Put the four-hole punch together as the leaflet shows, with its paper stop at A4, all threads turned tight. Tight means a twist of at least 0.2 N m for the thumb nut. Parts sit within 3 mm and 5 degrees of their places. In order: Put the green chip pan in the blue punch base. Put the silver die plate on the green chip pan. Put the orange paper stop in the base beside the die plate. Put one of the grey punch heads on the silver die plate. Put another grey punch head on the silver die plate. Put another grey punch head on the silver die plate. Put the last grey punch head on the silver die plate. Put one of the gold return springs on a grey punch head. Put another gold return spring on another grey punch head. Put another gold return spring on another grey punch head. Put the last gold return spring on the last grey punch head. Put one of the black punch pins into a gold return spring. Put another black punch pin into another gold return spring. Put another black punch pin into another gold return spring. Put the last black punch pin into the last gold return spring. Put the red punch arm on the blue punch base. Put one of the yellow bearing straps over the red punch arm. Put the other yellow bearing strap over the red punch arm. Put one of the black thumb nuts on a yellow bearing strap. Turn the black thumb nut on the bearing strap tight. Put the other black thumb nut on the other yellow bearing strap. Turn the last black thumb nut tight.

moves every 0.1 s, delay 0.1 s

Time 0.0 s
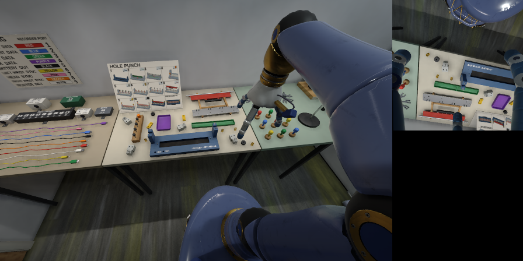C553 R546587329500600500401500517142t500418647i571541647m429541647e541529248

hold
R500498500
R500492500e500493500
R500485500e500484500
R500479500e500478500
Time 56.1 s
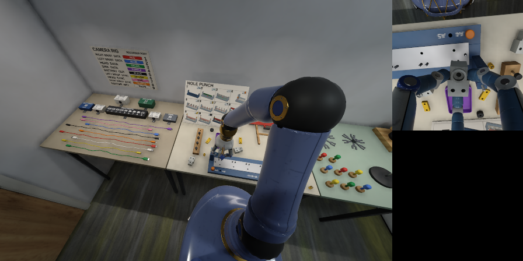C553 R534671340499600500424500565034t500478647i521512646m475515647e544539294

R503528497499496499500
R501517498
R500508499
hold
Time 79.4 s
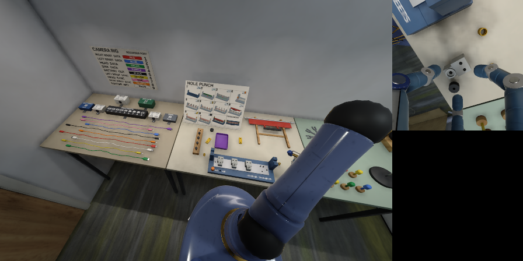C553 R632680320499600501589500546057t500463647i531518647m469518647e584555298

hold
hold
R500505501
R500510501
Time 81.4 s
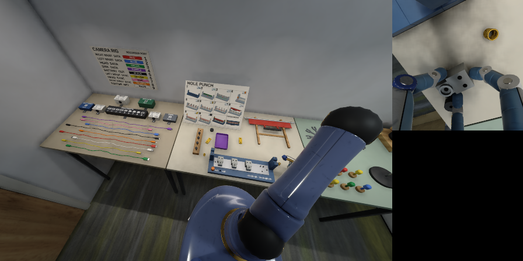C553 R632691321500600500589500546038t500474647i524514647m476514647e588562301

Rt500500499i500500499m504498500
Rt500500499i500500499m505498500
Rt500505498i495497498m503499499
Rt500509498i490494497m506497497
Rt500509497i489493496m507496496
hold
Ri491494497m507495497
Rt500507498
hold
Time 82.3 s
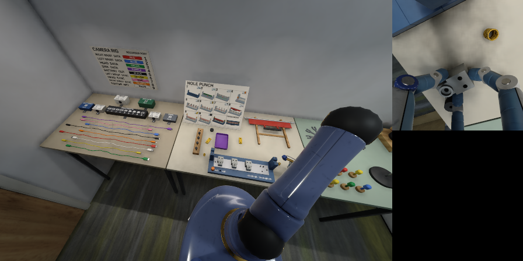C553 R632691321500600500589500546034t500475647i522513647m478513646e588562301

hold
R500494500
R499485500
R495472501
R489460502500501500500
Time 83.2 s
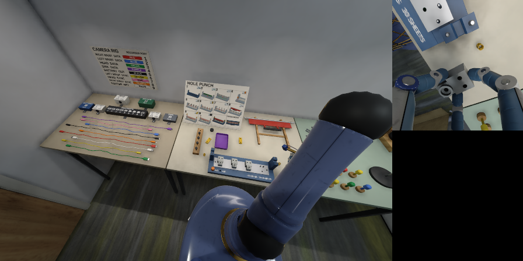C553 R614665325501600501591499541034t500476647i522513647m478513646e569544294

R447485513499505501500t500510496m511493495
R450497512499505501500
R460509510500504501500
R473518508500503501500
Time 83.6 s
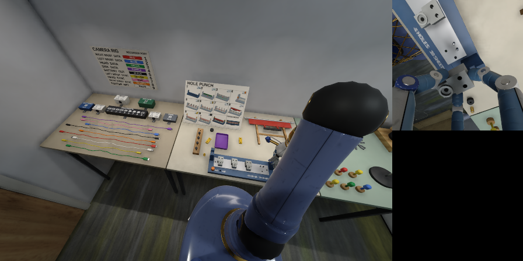C553 R596665329501600500594499535034t500476647i522513647m478513646e557540292

R486526504
R495530501
R499524500500500500500
R500514500
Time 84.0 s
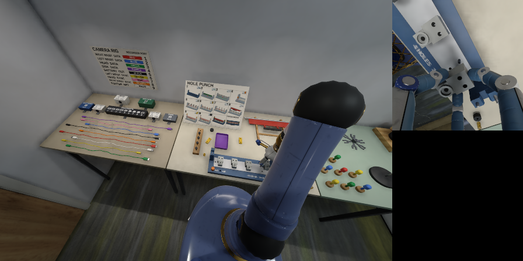C553 R593676330500600500594500534034t500476647i522513647m478513646e560545299

R500506499
hold
hold
hold
R500501500
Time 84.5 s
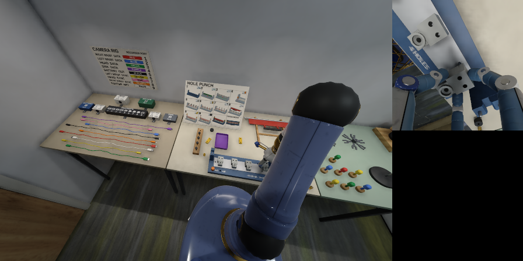C553 R593678330500600500594500534034t500476647i522513647m478513646e561546300

R500503501500500501500
R501505501
R501506500501500501500
R500506499
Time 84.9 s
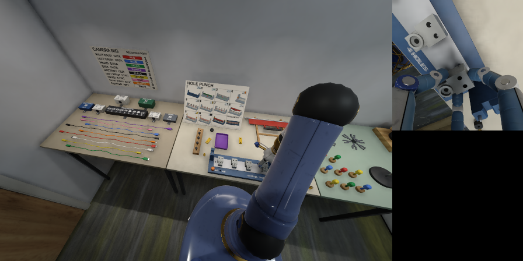C553 R593680330499600501594501534034t500476647i522513647m478513646e563547301

R500505500
R500505500
R500506500
R500506500
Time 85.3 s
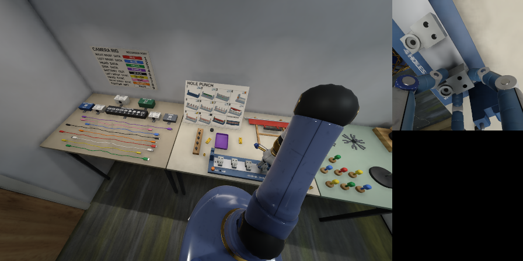C553 R593683330499600501594501534034t500476647i522513647m478512646e564549303

R500505500
R500503500
hold
R500500500
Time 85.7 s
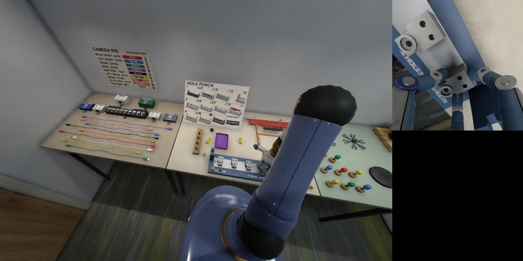C553 R593684330499600501594501534034t500476647i522513647m478512646e565550304

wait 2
R500500500t500508497i491494496m508494496
Rt500503499i497498499m503498499
R500500500500499500500t500499500i501500500m499500500
R500499500t500499500i501501500m499501500
R500495499t500498500i502501500m499501500
R500491499t500498500i502501500m498501500
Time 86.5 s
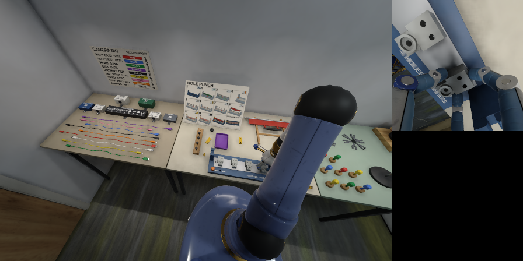C553 R593684330499600501594501535038t500473647i523514647m476513647e565549303

R500489500t500494500i505502500m496503500
R500489500t500492500i507503500m493504500
R500493500i505503499m495503500
hold
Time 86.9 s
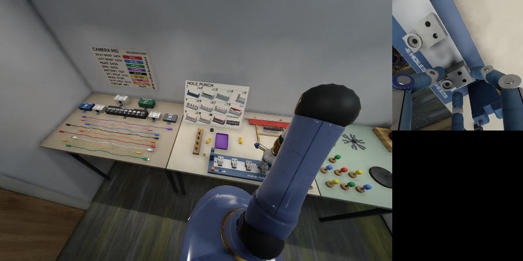C553 R593680330499600501594501535050t500467647i529516647m472516647e563547301

hold
hold
R500492500t500504499i498499500m502499500
R500483500t500510499i493496500m507496500
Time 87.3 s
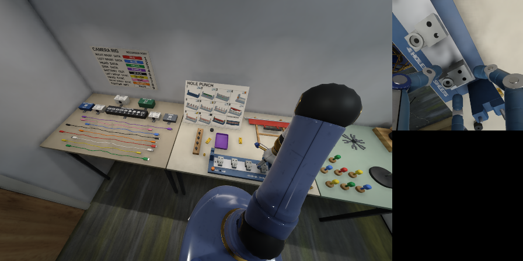C553 R593677330499600501594501535051t500467647i529517646m471517647e562546300

R501471500t500513500i490494500m510494500
R505464501t500511500i490494500m510494500
R516469502t500505500i496497500m505497500
R529480502t500503500i496497500m504498500
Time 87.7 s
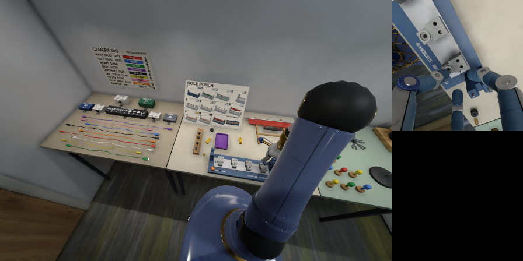C553 R596665331499600501594500535028t500479647i520512646m480511647e559541293

R545493505499501500500t500503499i497498499m503498499
R556503506t500506498i493496497m508496497e526519519
R562515506499500499500t500501500i499500500m501499500
R562525506t500498501m499501501
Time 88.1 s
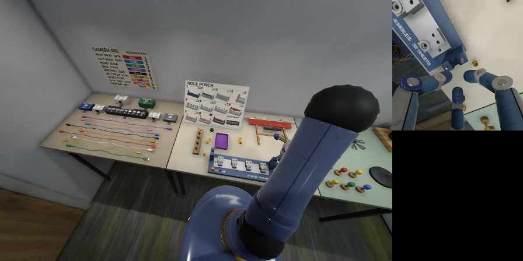C553 R618666333499600500594501535018t500483645i515509645m486508645e569548299

R559532506i502501502
R553534505
R539527504
R524517502
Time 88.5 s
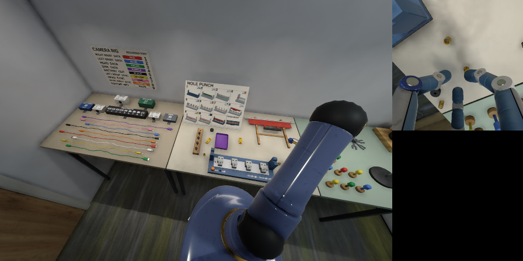C553 R641680335498600499594502534024t500480647i517510647m483510647e585564306

R511508501
R503503501
R500501501500500499500
R500500500
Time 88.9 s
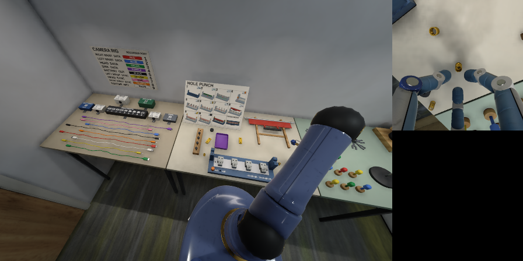C553 R643681335499600500594501534024t500480647i517510647m483510647e587567307

R500500500
R500504500
R500509501
R500514501500499499500
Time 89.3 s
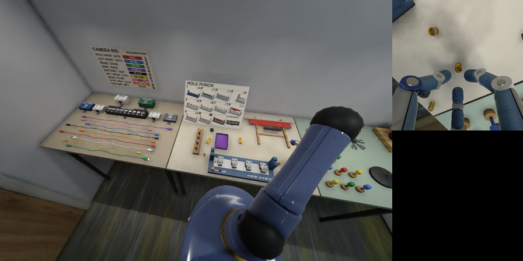C553 R643683336500600500594500534024t500480647i517510647m483510647e588568307

R500518501
R500517501
R500514500
R500510500
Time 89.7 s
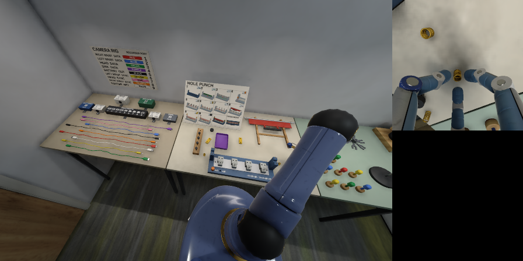C553 R643690336500600500594500535024t500480647i517510647m483510647e590572309

R500506500
hold
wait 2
Rt500505500i495497500m504497500
hold
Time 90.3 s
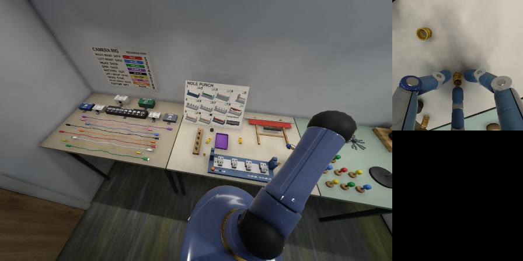C553 R643692336501600500594500535023t500480647i517510647m483510647e590573309

R500500500t500505500i495497500m504497500
Rt500505500i495497500m505497500
Rt500505500i495497500m505498500
Rt500501499i498499499m501500499
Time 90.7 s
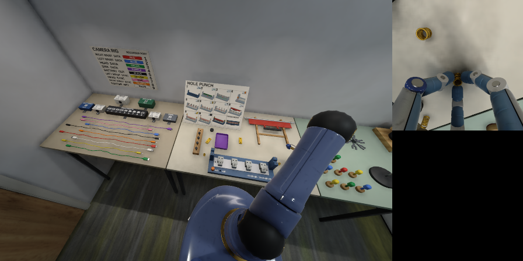C553 R643692336501600500594500535011t500487647i512507647m488507647e590573309

Rt500503498i494497497m505497497
Rt500507496i490495494m509494494
Rt500509496i488493493m512493494
Ri489493493m511494494
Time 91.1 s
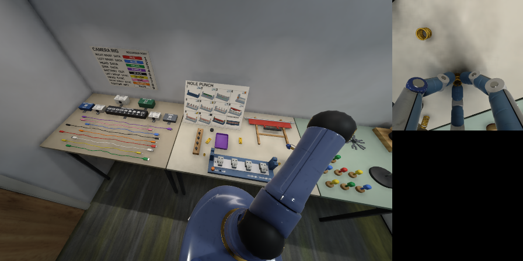C553 R643692336501600500594500535009t500488646i510506647m488506646e590573309

hold
hold
R500494500t500508496i490494494
R499487500
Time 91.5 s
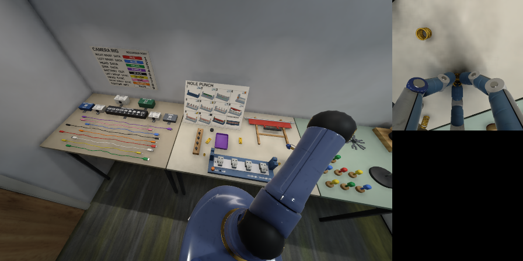C553 R643691336501600500594500535009t500488646i510506646m489506646e590572309

R493476498
R486466497
R474457494
R463453492500501501500
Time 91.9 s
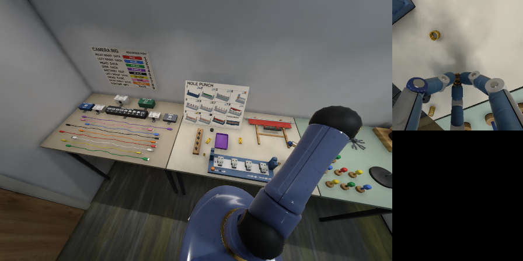C553 R637678335501600500594499535009t500488646i510506646m489506646e582561305

R454459491500501501500
R449469490
R446482490
R446492489499501501500
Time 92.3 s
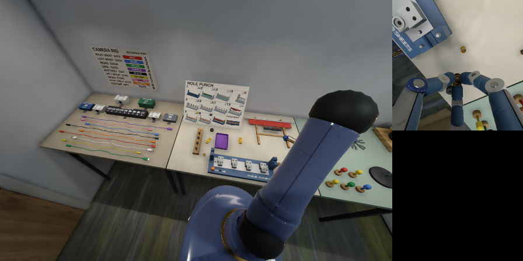C553 R619664331501600501594499535009t500488646i510506646m489506646e566545296

R449500489
R452506491500501501500
R461515493
R473521495
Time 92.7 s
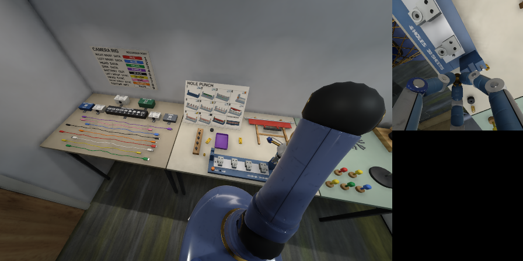C553 R597666327501600501594499533009t500488646i510506646m489506646e558540292

R485519497
R494512499i491493494m511495494
R498505499
R500502500
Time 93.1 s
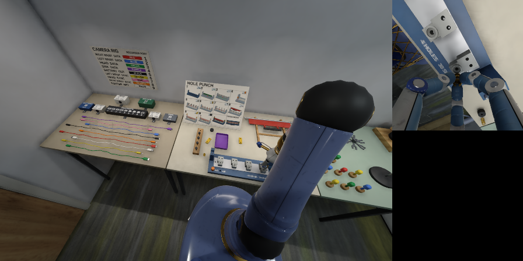C553 R592672326500600501594499533009t500488646i510506646m489506646e558542295

hold
hold
R501503501493500501500
R501506502485500503500
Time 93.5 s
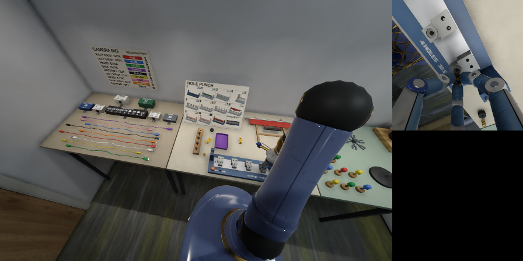C553 R592673326500600497594501533009t500488646i511506646m489506646e558543298

R501509504482500503500
R501509503484500502500
R501507502490500501500
R500505501
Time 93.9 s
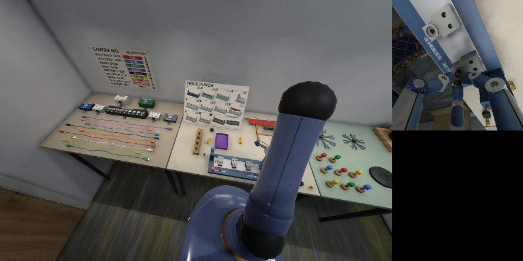C553 R593676326496597476594511532009t500488646i511505646m489506646e557551309

R500504500
R500503500
R501502501
R501502502
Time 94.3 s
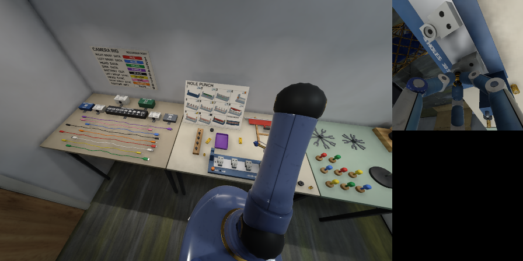C553 R593678326496597475594512532009t500488646i511505646m489506646e557553310

R500501501501500500500
R500501500503500499500
R500501498508500499500
R499501497512500498500
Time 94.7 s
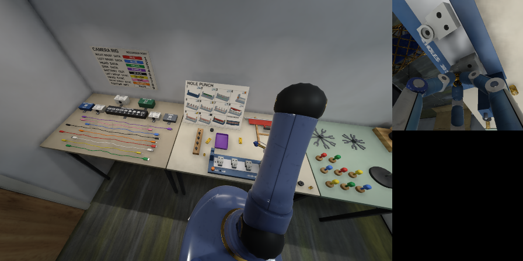C553 R593679327497598480594509533009t500488646i511505646m489506646e558551308

R499500496515500498500
R499500496515500498500
R500500497509500498500
R500500499504500499500
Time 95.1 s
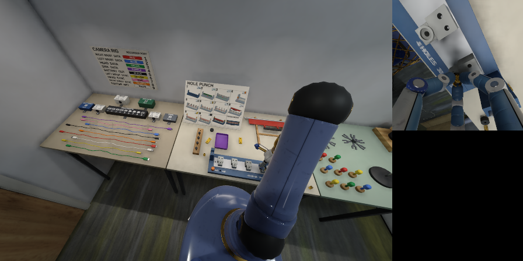C553 R592679326500600498594501533009t500487646i511505646m489506646e561546300

Rt500509496i490495495m509494495
hold
Rt500507497i492496496m507495496
Rt500502499i497498499m503499499
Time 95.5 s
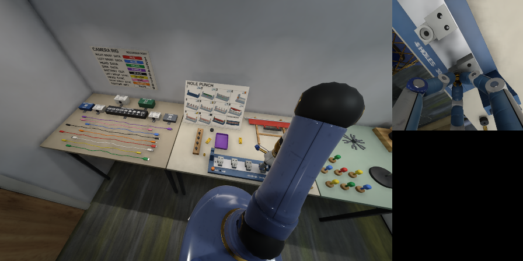C553 R593679326500600500594500533009t500488646i510506646m489506646e561545299

R500500500499499500500t500499500i501500500m500501500
Rt500498500i501500500m499501500
R500500500500500500500t500498500i502500500
Rt500498500i502501500m498501500
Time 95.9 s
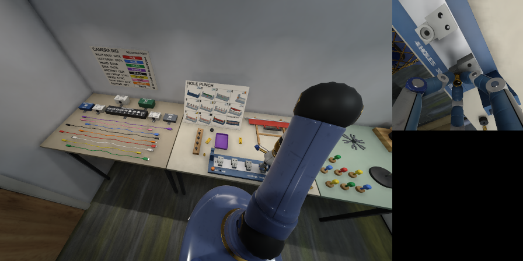C553 R593679326500600499594500534013t500485647i512506647m487507647e561545299

Rt500496500i504502500m497502500
hold
Ri503502500
R500499500t500498500m498501500
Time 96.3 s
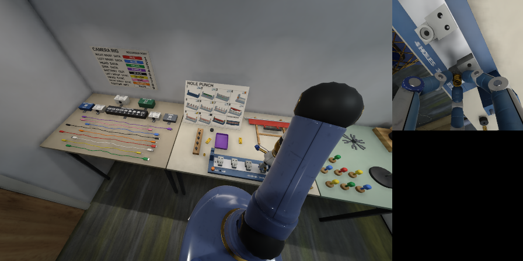C553 R593679326500600499594500534020t500482647i516508647m484509647e561545299

R500493500i502502500m498501500
R501485500i501501500
R505475498
R512469495
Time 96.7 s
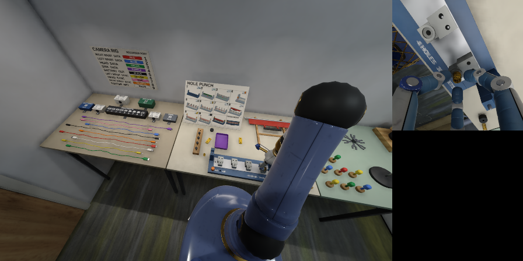C553 R593673325500600499594500534023t500480647i517510647m483510647e559542295

R524475491
R537485487
R549493484
R554498481
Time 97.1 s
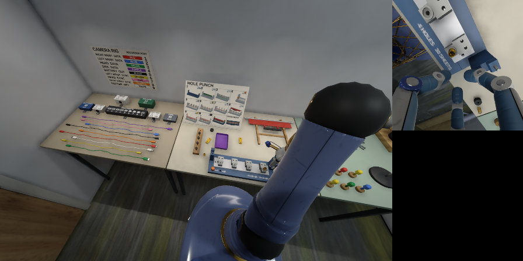C553 R605665321500600500594500534024t500480647i517510647m483510647e563541291

R555504480500500500500
R556509480
R556517480
R555525480
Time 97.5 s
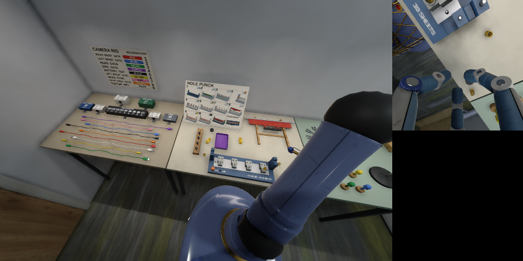C553 R629668313499600500594501534024t500480647i517510647m483510647e579548292

R551528482
R546527484
R533521488
R520513493501500499500
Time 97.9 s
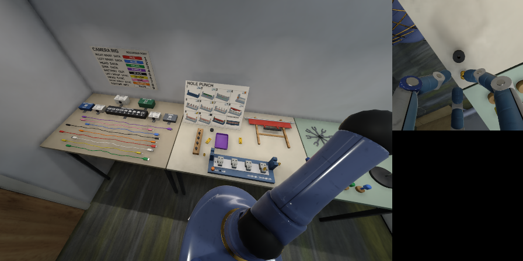C553 R651680305499600499594501534024t500480647i517510647m483510647e594560292

R509506498
hold
hold
hold
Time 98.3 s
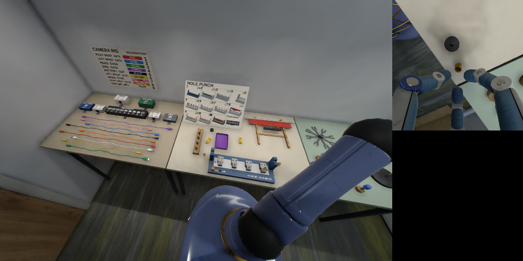C553 R653682304500600500594500534024t500480647i517510647m483510647e596562292

R500504500
R500509501
R500514501
R500516501
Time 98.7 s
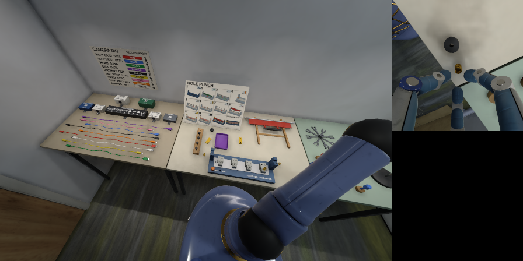C553 R654685305500600500594500534024t500480647i517510647m483510647e598564292

R500516501
R500514501
R499510500
R500505500
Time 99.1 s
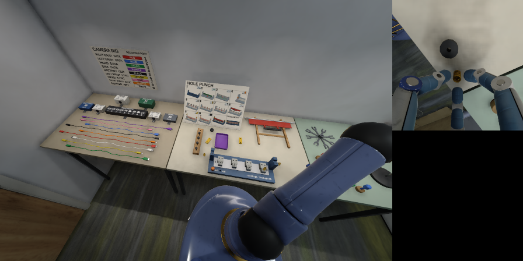C553 R653691305500600500594500534024t500480647i517510647m483510647e600568293

R500502500
R500501500
hold
hold
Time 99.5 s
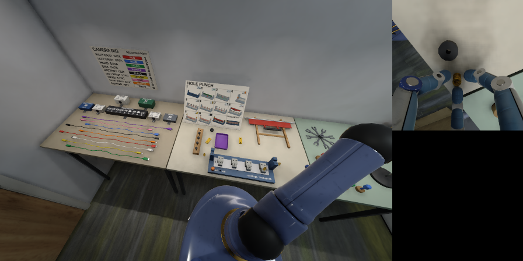C553 R653692305500600500594500534023t500480647i517510647m483510647e600568293

Rt500503500i497499500m503499500
Rt500505500i495497500m505498500
Rt500505500
Rt500505500i495497500m505497500
Rt500505500i495497500m505497500
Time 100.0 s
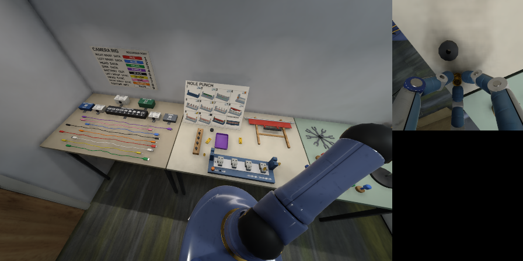C553 R653692305500600500594500534012t500486647i512507647m488507647e600568293

Rt500505500i495497500m505497500
Rt500502499i496498498m503498498
Rt500505497i492496495m508495495
Rt500509495i488493492m512493492
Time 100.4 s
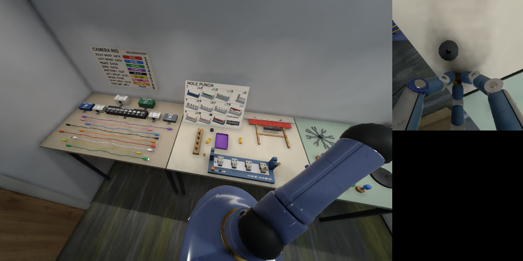C553 R653692305500600500594500534009t500487647i511506647m489507647e600568293

Rt500509495
hold
Rm510494494
hold
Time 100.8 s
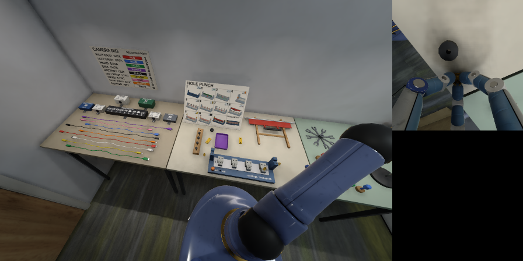C553 R653692305500600500594500534009t500487646i510505647m489506646e600568293

Ri489495494
hold
R500498500
R500493500
R498484500
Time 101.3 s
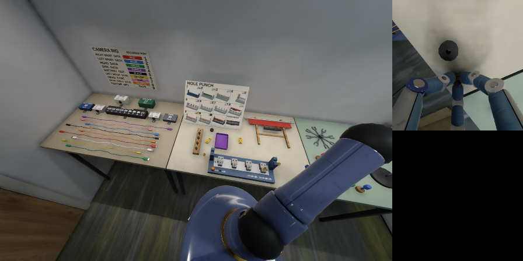C553 R653691305500600500594500534009t500488646i510506647m489507646e600567293

R489470502
R478458504
R463458507500499500500
R452465510
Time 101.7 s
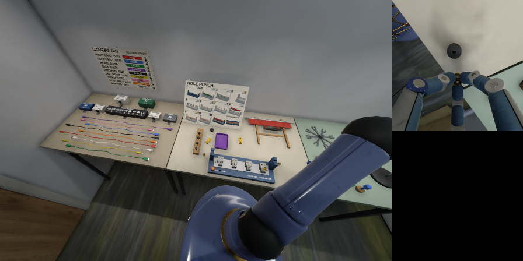C553 R647677306501600501594499534009t500488646i510506647m489507646e589555291

R444478513
R441490515
R440498516500499501500
R440500517
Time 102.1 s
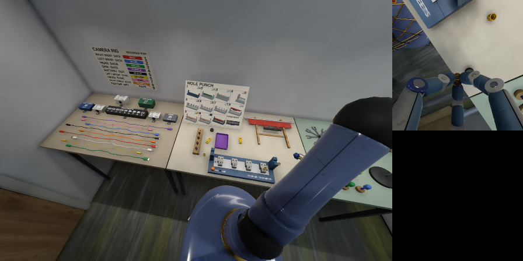C553 R623669312501600501594499535009t500488646i510506647m489507646e572544290

R440500518499499501500
R441500519499499501500
R442500520500499501500
R443501521500499501500
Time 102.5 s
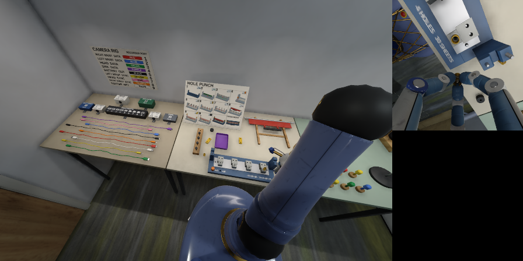C553 R595669320501600500593499537009t500488646i510506647m489507646e558540290

R446503520500499501500
R453505519500499501500
R466506514
R479506509
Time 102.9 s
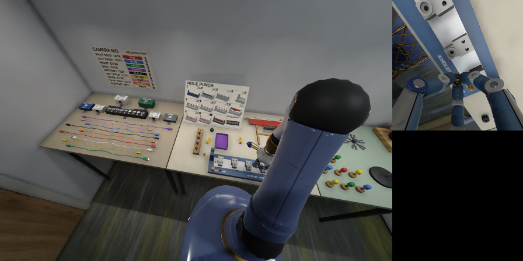C553 R575671328501600500593499538009t500488646i510506647m489507646e549539293

R490504504
hold
hold
R501499500
